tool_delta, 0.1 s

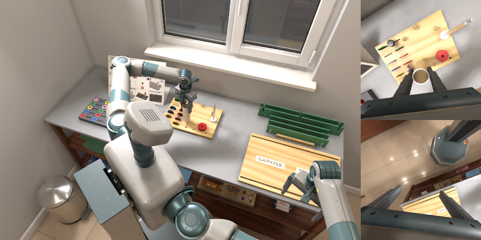R 420 997 391, 0 100 0, -60 0 80, 128. L -11 1184 1077, 0 100 1, 75 0 -66, 47. Base. Camera 1330, -3 77 64, 100 4 0

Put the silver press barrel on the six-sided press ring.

R500500500500500500500 L475452474500500463490 B500500500
